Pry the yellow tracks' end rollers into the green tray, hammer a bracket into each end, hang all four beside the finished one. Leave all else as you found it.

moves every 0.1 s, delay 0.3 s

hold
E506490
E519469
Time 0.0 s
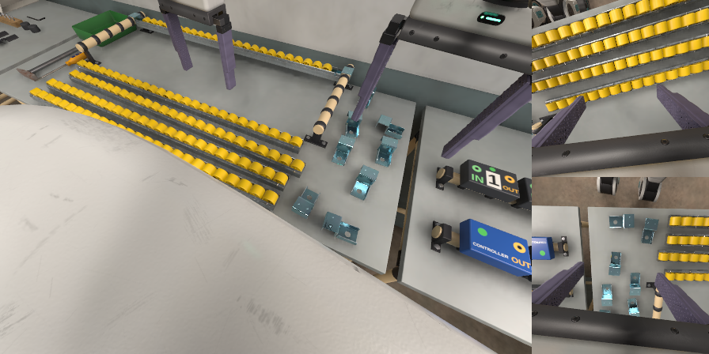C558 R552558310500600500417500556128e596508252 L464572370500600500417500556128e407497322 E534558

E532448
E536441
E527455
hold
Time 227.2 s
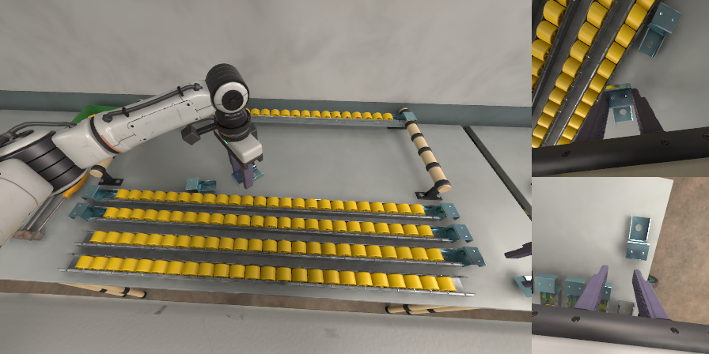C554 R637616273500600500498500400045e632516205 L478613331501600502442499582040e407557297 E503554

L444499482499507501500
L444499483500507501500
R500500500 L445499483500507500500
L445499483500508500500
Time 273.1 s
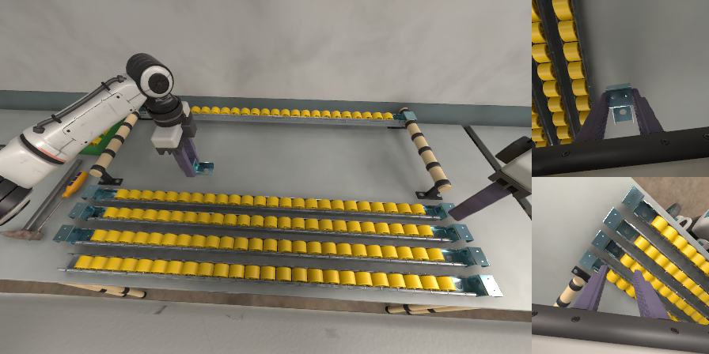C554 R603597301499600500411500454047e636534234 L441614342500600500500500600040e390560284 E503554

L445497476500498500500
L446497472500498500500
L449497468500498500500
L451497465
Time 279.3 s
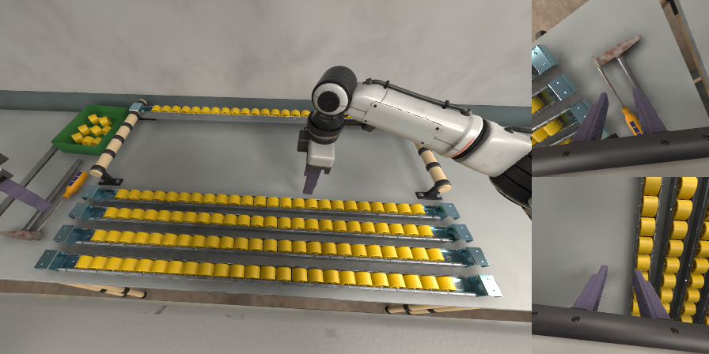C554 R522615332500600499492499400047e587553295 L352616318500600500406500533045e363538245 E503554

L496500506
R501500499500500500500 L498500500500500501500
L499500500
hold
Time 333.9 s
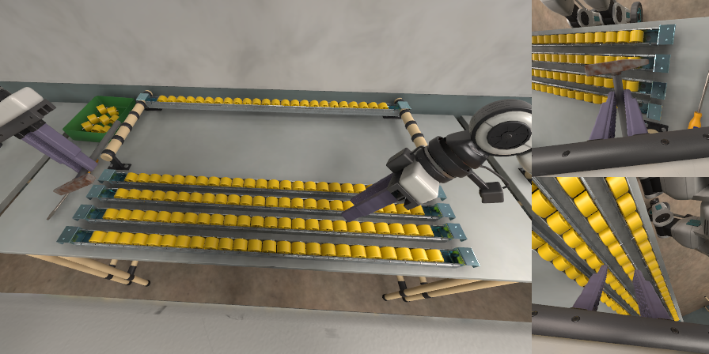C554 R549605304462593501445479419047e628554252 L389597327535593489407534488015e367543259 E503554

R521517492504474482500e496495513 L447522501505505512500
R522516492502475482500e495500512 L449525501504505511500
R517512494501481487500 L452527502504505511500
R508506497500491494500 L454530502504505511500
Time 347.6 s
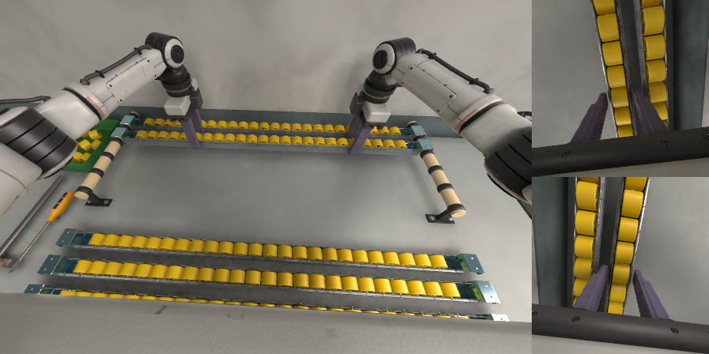C554 R565616365500600500495500400047e589551294 L445617372501600500505500600047e415550303 E503554

R489485470 L508485469
R484498456 L513499454
R481504448 L515504447
R479507445 L516507444
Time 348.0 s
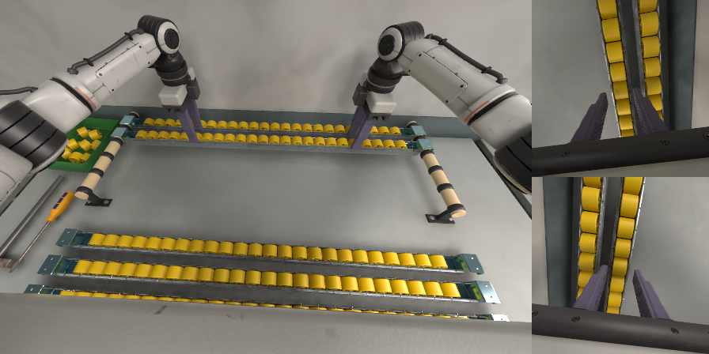C554 R563608362500600500495500400047e595549292 L446607368501600500505500600047e409549301 E503554

R479508445e520511481 L516508443e479510484
R479508445 L516508443
R479508445 L517508443
R479508445 L517508443
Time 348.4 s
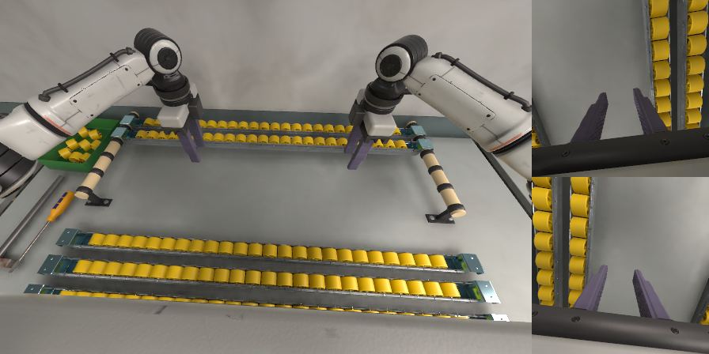C554 R555609340501600501495501400047e605555283 L453609345500600501505499600047e398555293 E503554

R479507445 L517508443
R479507445e505502494 L516508443
R478508445e503499497 L517507443499501500500e499501499
R479508445 L517508443e503500502
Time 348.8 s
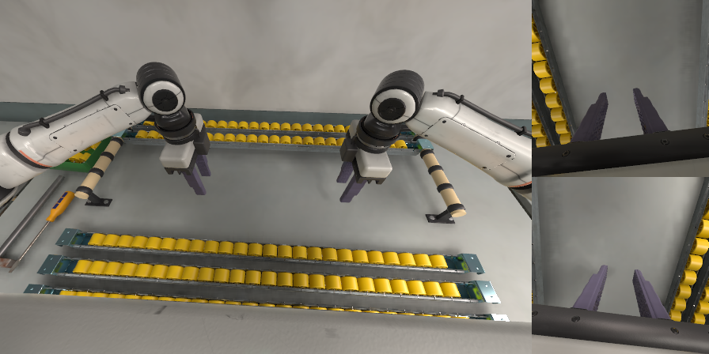C554 R546612316501600501495501400047e609560277 L460612321500600501505499600047e393559288 E503554

R478508446499501501500e493507503 L516507444e508506503
R484505460e494500506 L512505458498500500500e509506503
R493502482e497497504 L506503481e505501503
R498501496
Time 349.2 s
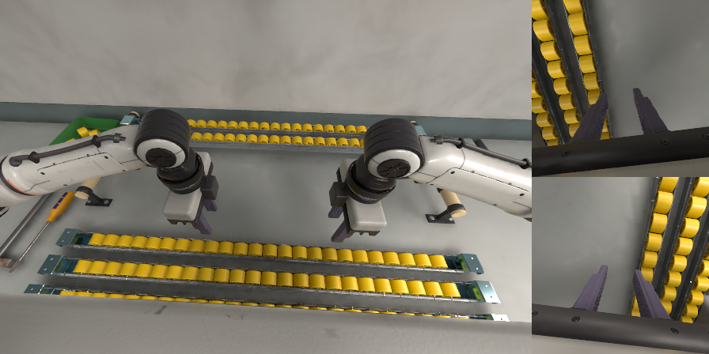C554 R537615293500600501494501400047e609561277 L467615297500600501506499600047e394561287 E503554

hold
hold
hold
hold
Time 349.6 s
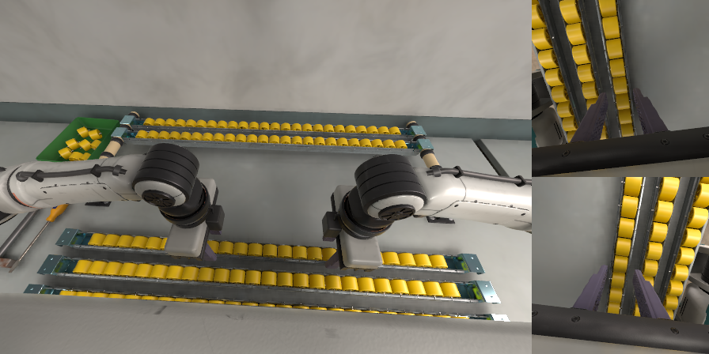C554 R534616285500600501494501400047e608561278 L469616289500600500506500600047e395561288 E503554

R500500501 L500500501
hold
R500500501
hold
hold
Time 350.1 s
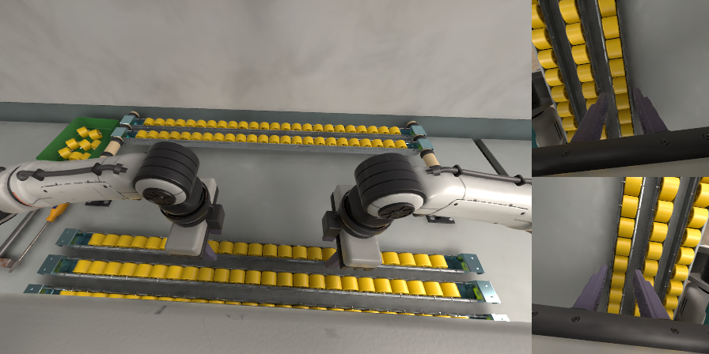C554 R534616285500600500494500400047e608561278 L469616289500600500506500600047e395561288 E503554

R501510500 L500510500
R501521500 L501521500
R501525500 L501525500
R500523500 L500523500
R500514500 L499514499
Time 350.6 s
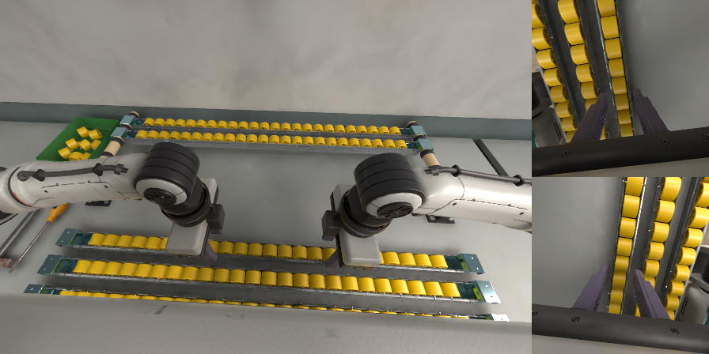C554 R535619285500600500494500400047e609562277 L470619289500600500506500600047e395563287 E503554

hold
R500500500 L500500500
hold
R499500500500500500460 L500500500500500500460
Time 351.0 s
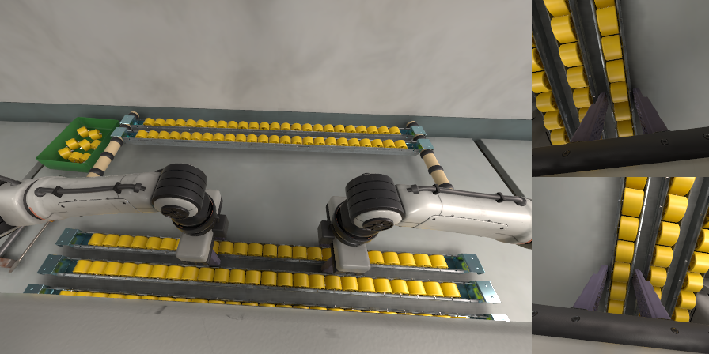C554 R535627285500600500494500400047e609565275 L470627289500600500506500600047e395566285 E503554

R499500500500500500460 L500500500500500500460
R500500500500500500460 L500500500500500500460
L500500500500500500461
R500500500500500500461
hold
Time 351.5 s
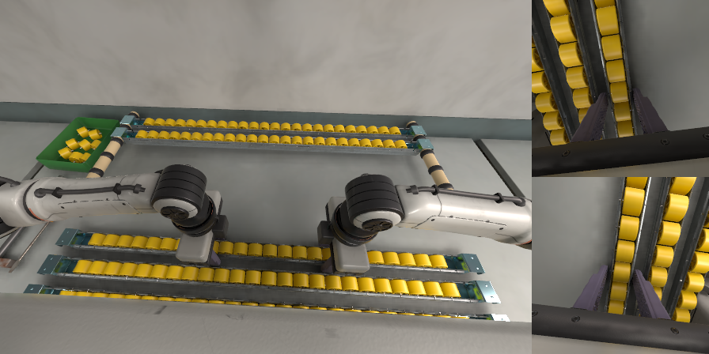C554 R534627285500600500494500400045e609565275 L470627289500600500506500600039e395566285 E503554

R500497500 L500497500
R500485500 L500485500
R500471501 L500471500
R500464500 L500464500
R500467500e499480511 L500466500e503481512
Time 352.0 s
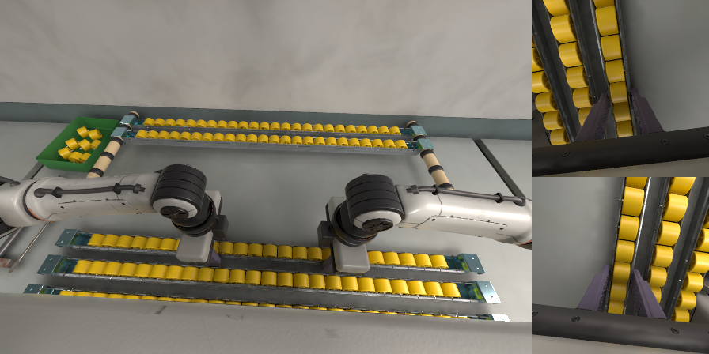C554 R534625285500600500494500400040e609564275 L470624289500600500506500600040e395565286 E503554

R500478500e500484508 L500479500e502484509
R501491500e500493503
Re500499500 L500499499
hold
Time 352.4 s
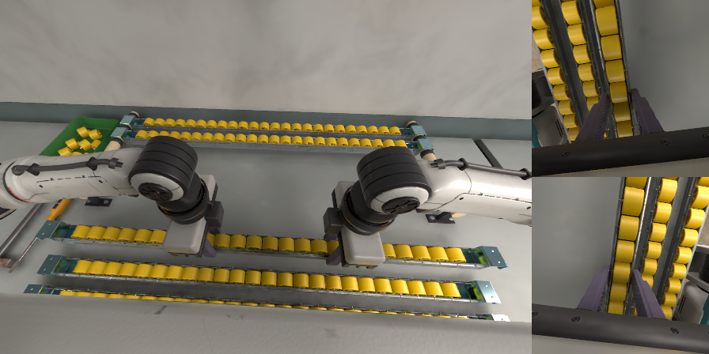C554 R534612285500600500494500400040e608557279 L470612289500600500506500600040e396558290 E503554

R500498500
R500496503 L500497503
R500487520 L500487519e501484507
R500478537 L500478536e502472512
R501479547 L501479546e505476512
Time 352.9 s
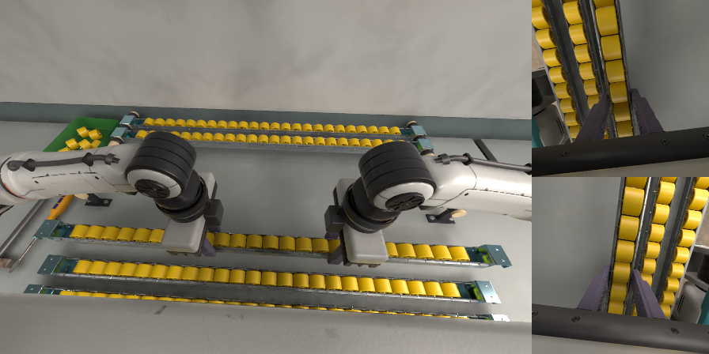C554 R535612285500600500494500400040e608557280 L470612289501600500506500600040e396558290 E503554

R502485550 L502483549
R502491551 L503490550
R503496552501500500500 L503495552501500500500
R503499553 L503498553
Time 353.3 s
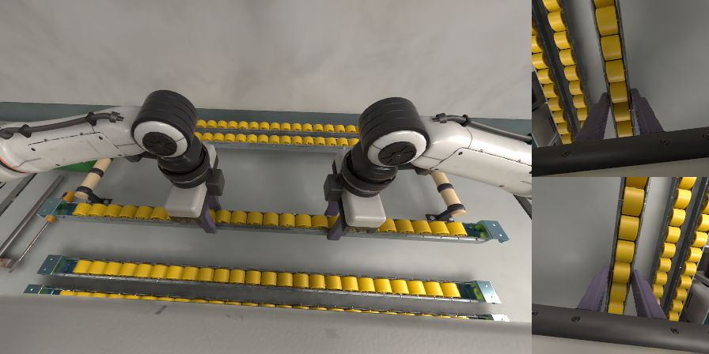C554 R535605301500600499494499400040e606552284 L470605305500600499506501600040e397549294 E503554

R503499553 L503498553
R503499552 L504498553
R503498552 L503498553
R502499551e477490514 L503498551
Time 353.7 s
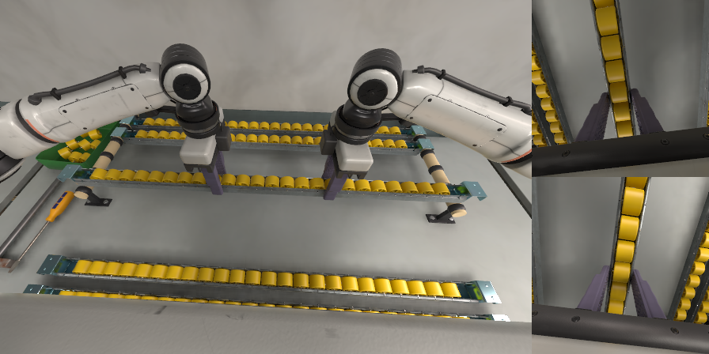C554 R536603324500600498495498400040e599549289 L471603327500600498505502600040e405547299 E503554

R502501547e476491513 L503501547
R502511530e484499507 L502510531
R500520513e493507501 L501519513
R500523502e499510498 L500522502
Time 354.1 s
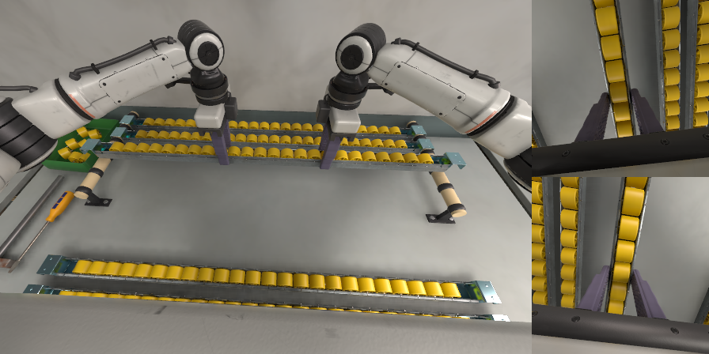C554 R537604346500600498495498400040e589546295 L472604350500600498505502600040e416545304 E503554

R500521499e500508498 L501521499
R500516499 L500516499
R500511500 L500510500
L500503500
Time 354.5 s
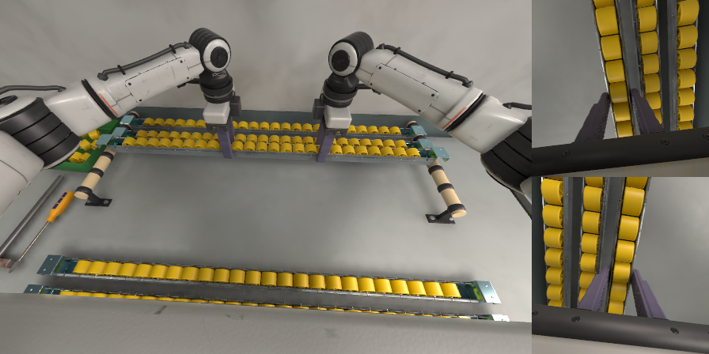C554 R537612352500600500495500400040e587549295 L473612355500600500505500600040e418549304 E503554

R500500499 L501500499
hold
hold
R500501499500500500510 L500501499500500500510
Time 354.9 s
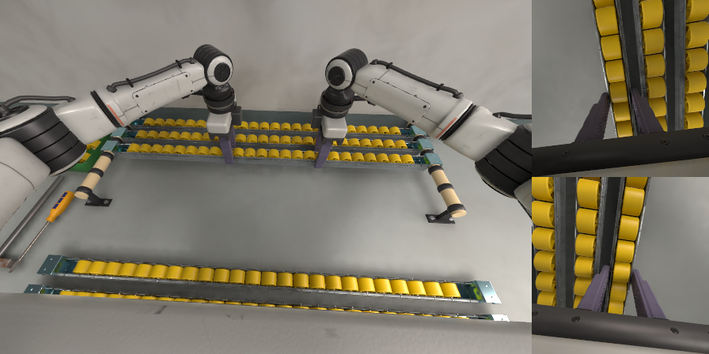C554 R537617352500600500495500400040e587551295 L473617356500600500505500600040e418550304 E503554

R500501499500500500507 L500501499500500500507
hold
hold
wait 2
R500490501 L500491500
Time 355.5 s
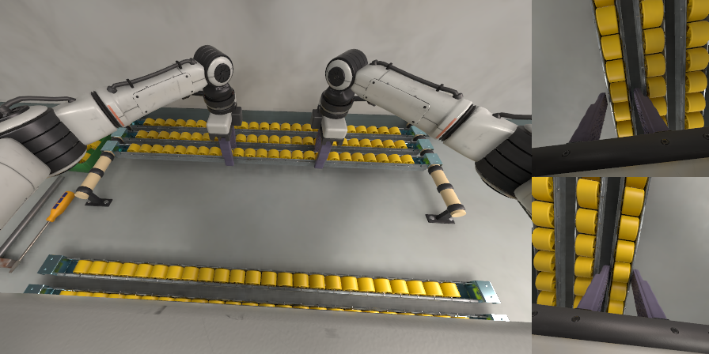C554 R537617352500600500495500400046e587551295 L473617355500600500505500600050e419550304 E503554

R500473501 L500474500
R504467491 L495466492
R512474475 L486473478e474488494
R519488462 L478487465
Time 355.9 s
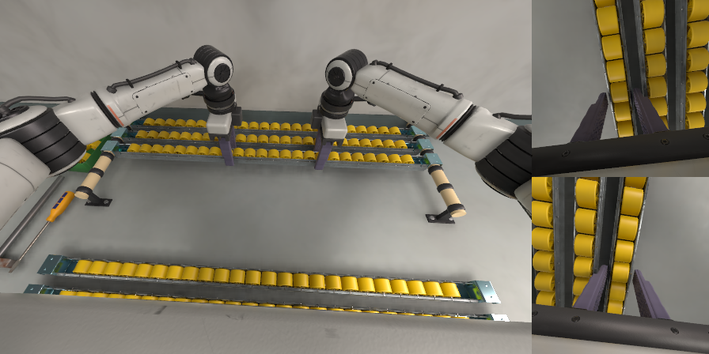C554 R537614352500600500495500400047e587549296 L473614355500600500505500600047e418548304 E503554

R522500454 L473500457
R524509450 L471510453
R525513449 L471514452
R525515450 L471515452
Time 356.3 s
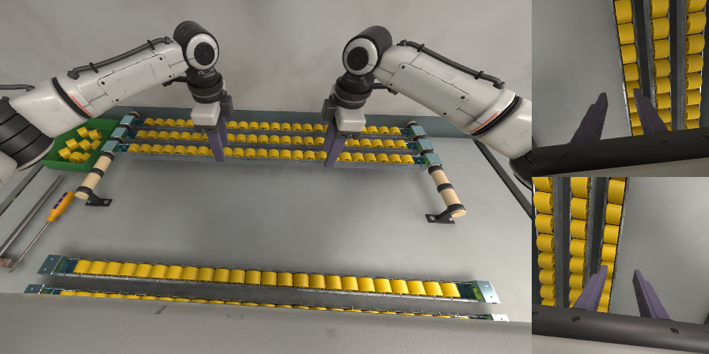C554 R543605340500600501495501400047e601548289 L466605345500600501505499600047e403546299 E503554

R524516450 L471515453
R524516450e531498462 L471516453
R524515451 L471516453
R518512462 L478512463
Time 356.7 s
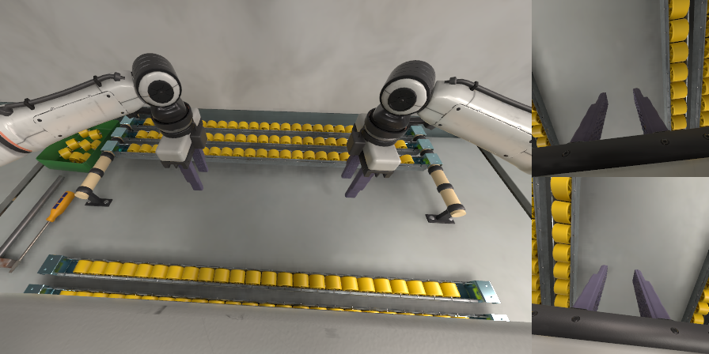C554 R554611319500600501495501400047e617551273 L453610324500600501505499600047e386549285 E503554

R508506481 L489505482
R502502496
hold
hold
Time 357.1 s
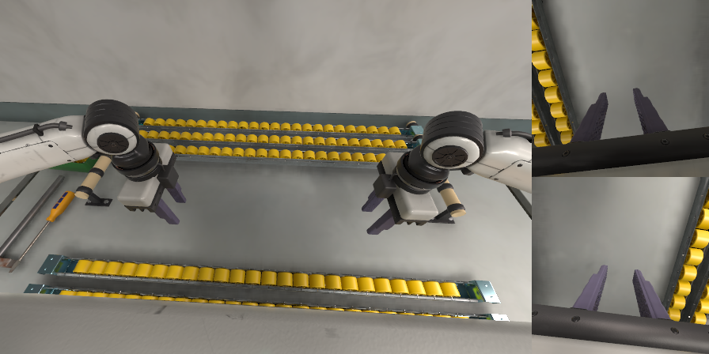C554 R562616301500600501495501400047e626550260 L443616307500600501505499600047e376549273 E503554

B496500500
B484500500
B468500500
B455500501
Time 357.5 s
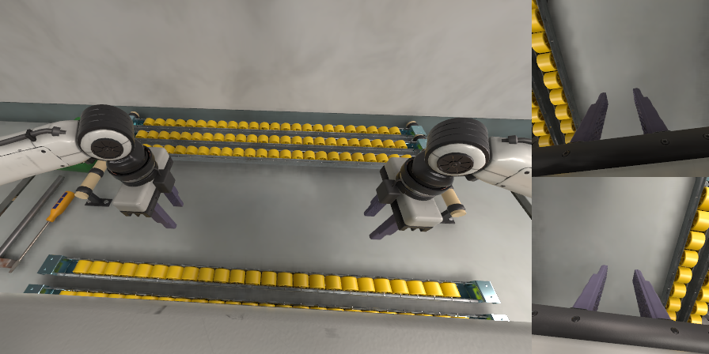C554 R563616301500600500495500400047e626550260 L443616307500600500505500600047e376549273 E503554

L500499498 B448500501
B449500500
B456500500
B469500500
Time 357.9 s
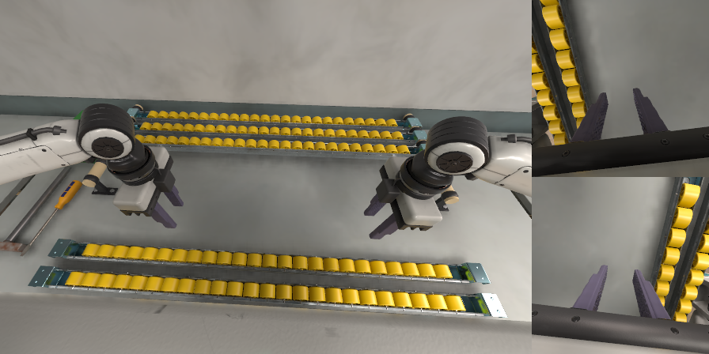C554 R562616301500600500495500400047e626550257 L443616307500600500505500600047e376549271 E503554

B486500500
hold
hold
hold
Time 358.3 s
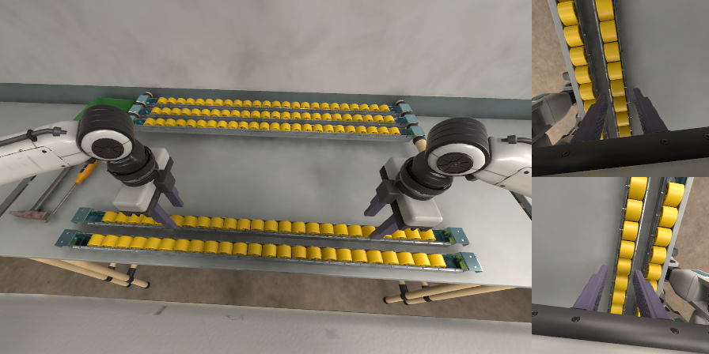C554 R563616301500600500495500400047e626550261 L443616307500600500505500600047e376549274 E503554

hold
hold
hold
R501511499 L501511500
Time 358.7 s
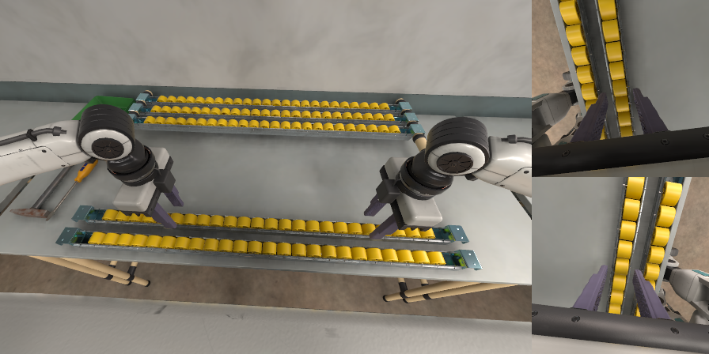C554 R563616301500600500495500400047e626550260 L443616307500600500505500600047e376549273 E503554

R502521498 L501521500
R502525499 L501525500
R501522500 L501523501
R500514500 L500514500
